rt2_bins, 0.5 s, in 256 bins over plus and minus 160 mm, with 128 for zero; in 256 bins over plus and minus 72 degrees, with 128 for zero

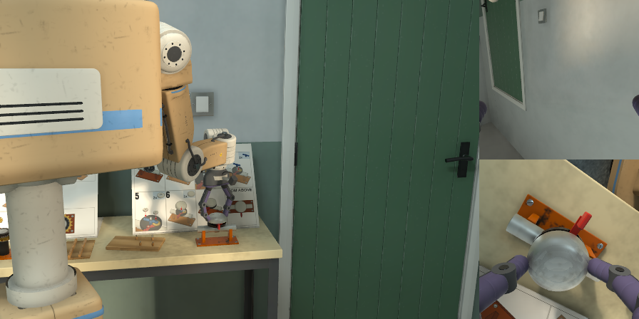R 261 -556 90, 0 0 -100, -11 99 0, 51, tips 0 -35 146, 0 33 146. L 347 255 617, 32 -94 -7, 94 32 -4, 126, tips 0 75 146, 0 -74 147. Base. Camera -893 153 553, 81 -55 -21, -57 -82 1

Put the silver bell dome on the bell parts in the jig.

0 128 127 131 128 128 26 185 128 127 128 128 128 128 128 128 128 128 128 128 0 128 128 128 128 128 128 128 128 128
